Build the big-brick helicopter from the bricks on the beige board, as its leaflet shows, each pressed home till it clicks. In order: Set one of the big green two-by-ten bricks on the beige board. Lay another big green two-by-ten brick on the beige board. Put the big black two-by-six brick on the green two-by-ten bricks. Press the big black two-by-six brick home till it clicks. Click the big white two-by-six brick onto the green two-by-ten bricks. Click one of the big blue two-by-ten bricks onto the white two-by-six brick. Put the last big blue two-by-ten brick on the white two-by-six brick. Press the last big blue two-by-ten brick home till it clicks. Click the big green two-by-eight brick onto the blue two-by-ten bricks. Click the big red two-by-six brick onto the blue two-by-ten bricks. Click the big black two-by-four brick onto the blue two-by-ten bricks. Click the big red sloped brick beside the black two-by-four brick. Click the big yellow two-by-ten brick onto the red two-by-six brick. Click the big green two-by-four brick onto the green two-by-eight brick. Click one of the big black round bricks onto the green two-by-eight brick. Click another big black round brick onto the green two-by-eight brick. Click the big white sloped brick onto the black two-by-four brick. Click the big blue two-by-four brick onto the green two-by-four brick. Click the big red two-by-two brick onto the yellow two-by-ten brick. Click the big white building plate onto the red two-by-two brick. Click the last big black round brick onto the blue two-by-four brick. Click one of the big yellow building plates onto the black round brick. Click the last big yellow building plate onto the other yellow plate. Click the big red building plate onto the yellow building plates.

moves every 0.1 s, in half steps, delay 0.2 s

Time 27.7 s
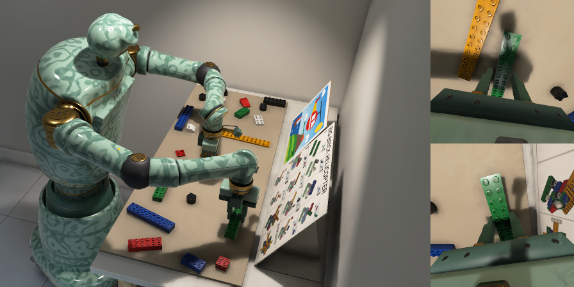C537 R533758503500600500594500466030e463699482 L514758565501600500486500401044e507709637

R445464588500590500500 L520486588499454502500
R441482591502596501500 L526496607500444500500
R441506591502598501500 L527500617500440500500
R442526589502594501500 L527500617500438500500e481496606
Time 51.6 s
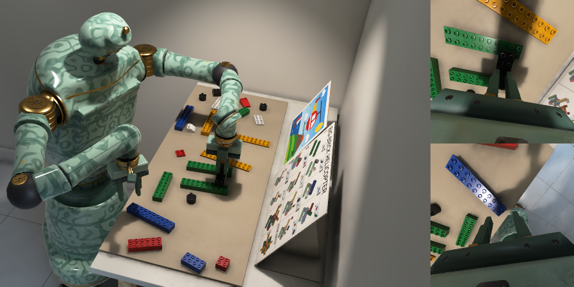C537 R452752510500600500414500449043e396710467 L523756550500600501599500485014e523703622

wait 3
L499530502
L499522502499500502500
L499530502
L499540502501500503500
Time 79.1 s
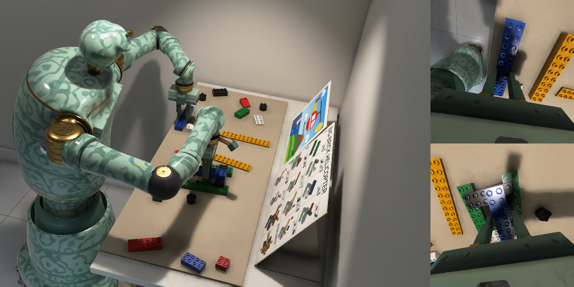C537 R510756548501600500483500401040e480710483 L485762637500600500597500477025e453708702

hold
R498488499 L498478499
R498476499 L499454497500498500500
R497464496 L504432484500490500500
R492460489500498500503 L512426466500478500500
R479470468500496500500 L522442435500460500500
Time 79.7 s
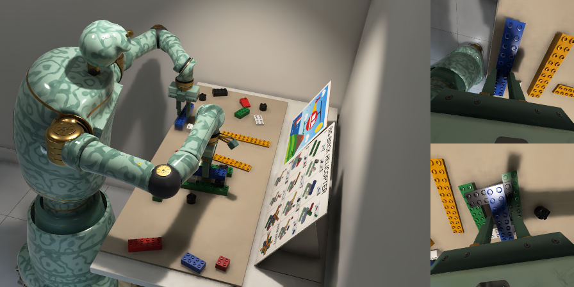C537 R510753548501600500483500401040e481707482 L485755636500600500598500479025e455704701

R466482445500492500500 L531466405500444500500
R453492420500490500500 L538484389500434500500
R442498402499488502500 L539494382500430500500
R434500396499486502500 L538500380498428499500
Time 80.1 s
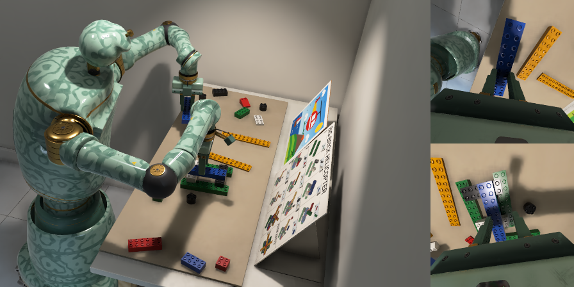C537 R505747539501600500488501401043e474704471 L491744620500600501599500513025e473695686

R434498396499484502500 L540500381496428498500
R435500394499486502500 L541500379496428498500e548476387
R435500394499486502500 L541500379499428497500e538478380
R435500394499486502500 L541500379499428497500
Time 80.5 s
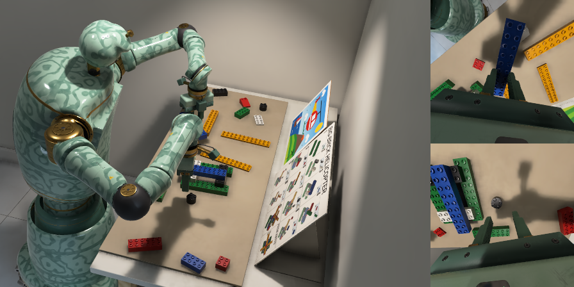C537 R491747516501600501498501400043e455704450 L500744594499600501578500563025e487687661

R434500396499486502500 L541500383497430496500
R434504396499486502500 L534502400497440496500
R437510399499486502500 L526504423496452498500
R447524414499488502500 L516516454496470498500
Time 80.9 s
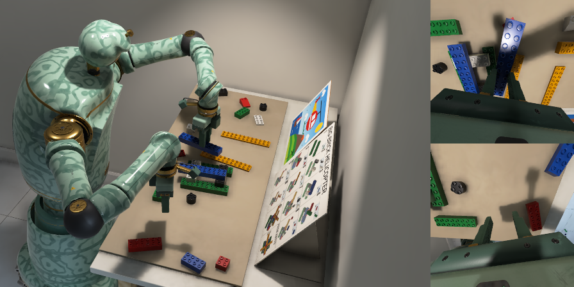C537 R477747493501600501509501400043e427703437 L510744568499600501535499594025e491683634

R459534434497490501500 L508526481498488499500
R475532459 L505520496498496499500
R487526482499498502500
R494514494 L499500502
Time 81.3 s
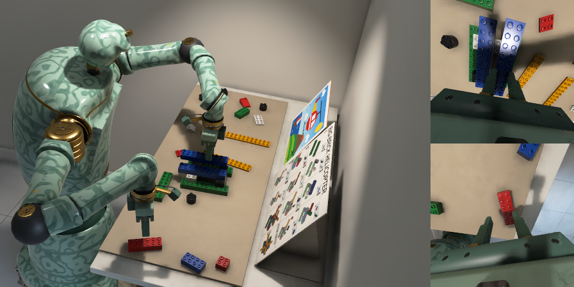C537 R467753476501600500517500401043e406704434 L513748559500600500517500599025e491685628

R498504499
hold
hold
hold
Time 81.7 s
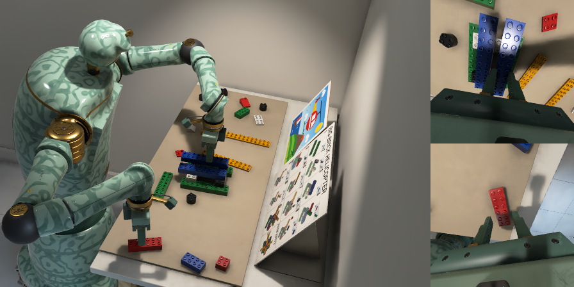C537 R466756474500600500517500402043e405704434 L513749559500600500516500599025e491685628

hold
hold
R502498501
hold
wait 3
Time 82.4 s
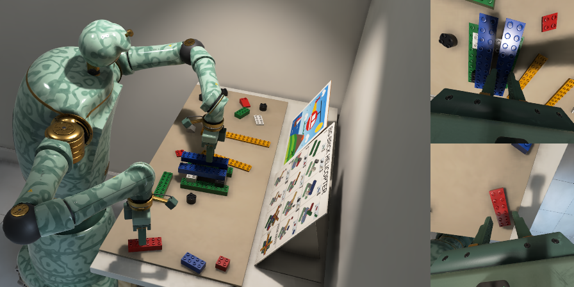C537 R466756474500600500517500402043e406704434 L513749559500600500516500599025e491685628

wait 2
L499500490
L498504483
L497504485
L498504492
L499504497
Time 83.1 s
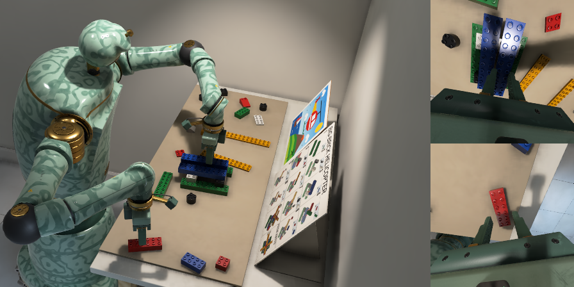C537 R466756474500600500517500402043e406704434 L513749557500600500516500599025e491686625

L498504499
L498504499
L500504500
L499504502
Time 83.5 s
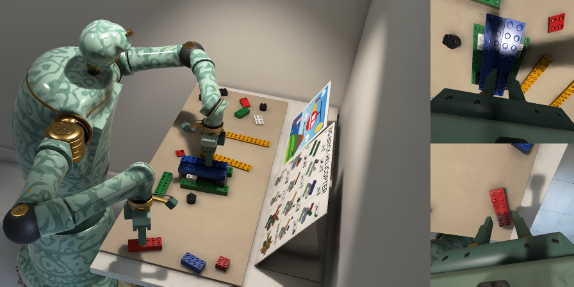C537 R466756474500600500517500402043e406704434 L512750556500600500516500599025e491686625

L499504502
hold
hold
hold
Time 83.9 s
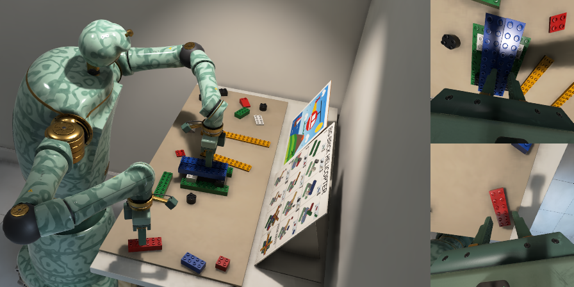C537 R466756474500600500517500402043e406704434 L512751556500600500516500599025e491687625

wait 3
L500500500500500500510
L500500500500500500505
hold
hold
L497496501
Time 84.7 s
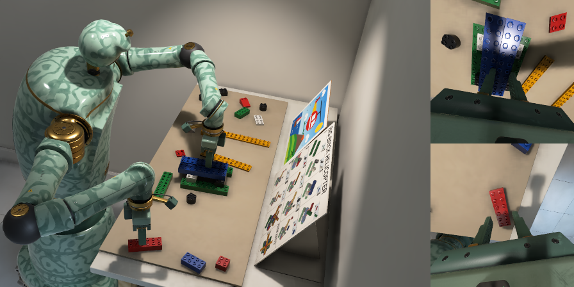C537 R466756474500600500517500402043e406704434 L513751556500600500516500599030e491687625

L497488501
L500486500
L500492500
hold
L497498501500500500483
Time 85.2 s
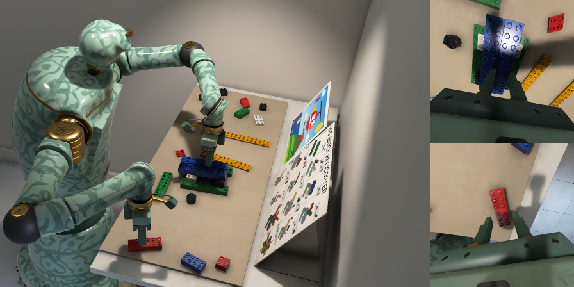C537 R466756474500600500517500402043e406704434 L512749556500600500516500599030e491686625

hold
hold
L500500500
hold
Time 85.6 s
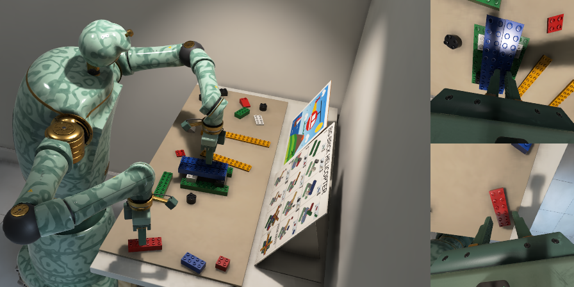C537 R466756474500600500517500402043e406704434 L512749556500600500516500599013e491686625

L499504502
L497508501
L498512499
L500514500502500501500
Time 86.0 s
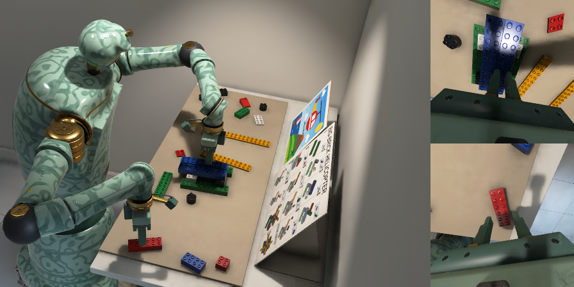C537 R466756474500600500517500402043e406704434 L512750556500600500516500599013e491686625

L500520500501500503500
L499526502501500503500
L499526502
hold
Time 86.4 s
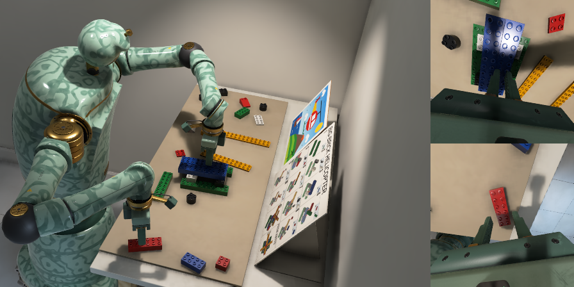C537 R466756475500600500517500402043e406704434 L512751556499600500516500599013e491687625

hold
L500502500
L496482500502502501500
L485464494500516500500
L471460486500534500530
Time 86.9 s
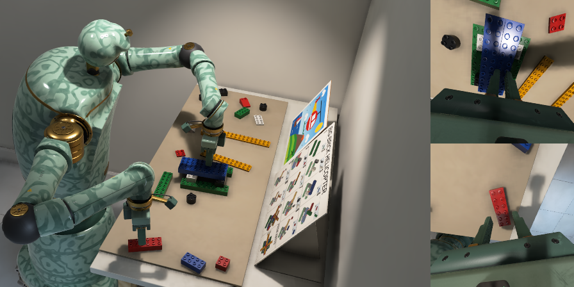C537 R466756474500600500517500402043e406704434 L512751556499600501516500599013e491686624

L450476475500560500500
L430490466499584502500
L421496461499598502500
L417500459500602500500
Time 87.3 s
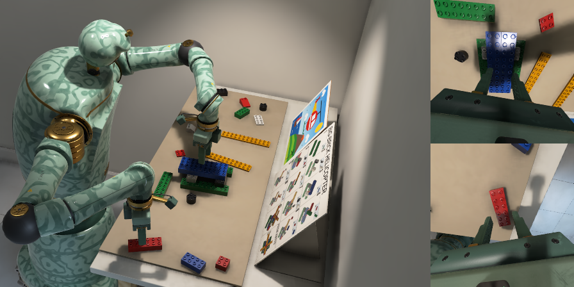C537 R466756474500600500517500402043e406704434 L504745552499600500549500587043e491685622

L417510459500600500500
L418520462500598500500e499548456
L428532465499588502500
L440540472499574502500
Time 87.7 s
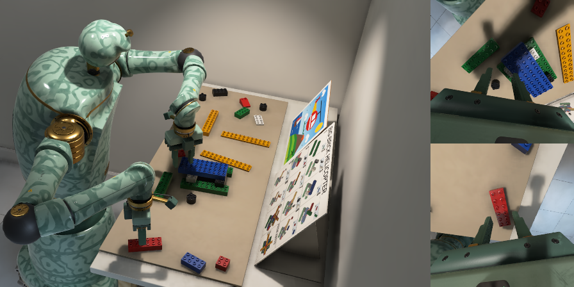C537 R466756474500600500517500402043e406704434 L486746543499600501596500528043e491693614

L462536482498546499500
L481528492498520499500
L494516499
hold
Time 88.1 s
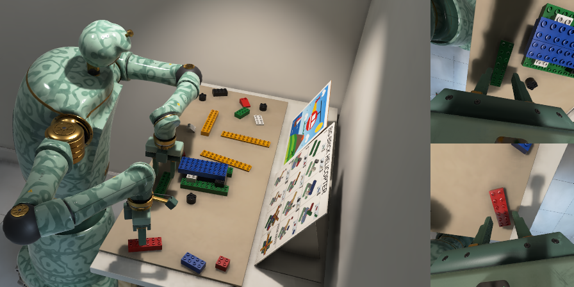C537 R466756474500600500517500402043e406704434 L475754537500600500598500482043e490702608

hold
hold
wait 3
L499510502501500498500
L501522503
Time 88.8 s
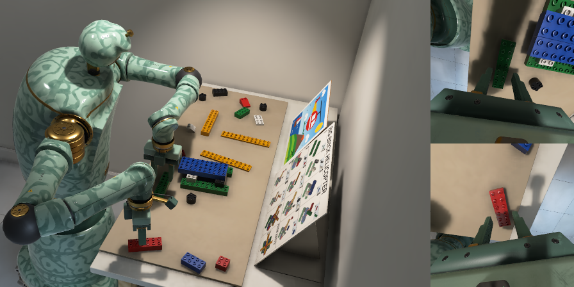C537 R466756474500600500517500402043e406704434 L475755537500600500598500481043e490703608

L499534502
L500540500
L500534500
L499522502
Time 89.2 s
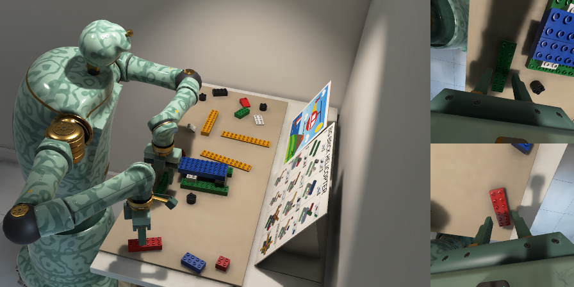C537 R466756474500600500517500402043e406704434 L475761538500600501598500481043e490707608

L499510502
hold
hold
L500498500498500499460
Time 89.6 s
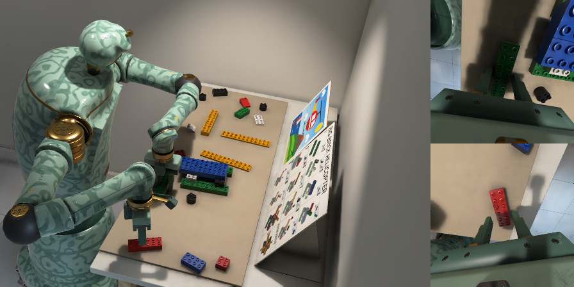C537 R466756474500600500517500402043e406704434 L475765538500600500598500481043e490710608

L500498500498500499460
L497500501500500500469
hold
hold
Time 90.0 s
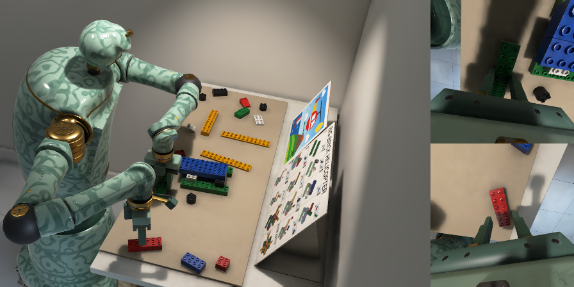C537 R466756474500600500517500402043e406704434 L475765538501600500598499481031e490710608

L500498500
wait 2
L500478500
L500452500e500472500
L501430503e500454500
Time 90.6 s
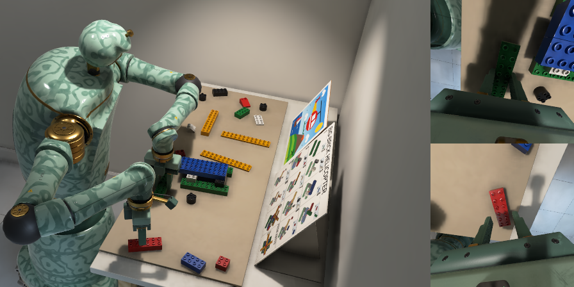C537 R466756474500600500517500402043e406704434 L475765538500600500598500481031e490708608

L506418506e500442504
L525432516500498500500
L546454525
R499500502 L570476538502498501500
